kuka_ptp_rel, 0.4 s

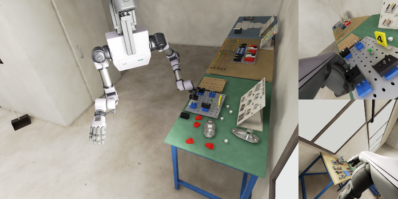R joints 0 0 120 -14 -52 5, 535 -313 405, 51 -19 -84, 85 -7 53, 96, tips 15 -12 123, 26 105 124, 5 106 125, -16 106 122, -40 102 103. L joints -45 30 107 3 -91 150, 60 507 133, 0 0 -100, 70 -72 0, 26, tips 15 -25 124, 22 -66 126, 5 -66 125, -12 -43 55, -28 -40 51. Torso joints 767. Base. Camera 1275 -125 1152, -79 13 -60, 26 96 -13

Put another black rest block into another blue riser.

R: PTP_REL {A1 0.02, A2 0.05, A3 0.00, A4 0.02, A5 -0.02, A6 0.02}
L: PTP_REL {A1 0.89, A2 -0.87, A3 -1.60, A4 -0.58, A5 0.70, A6 -0.50}
L: GRIP(11.1)
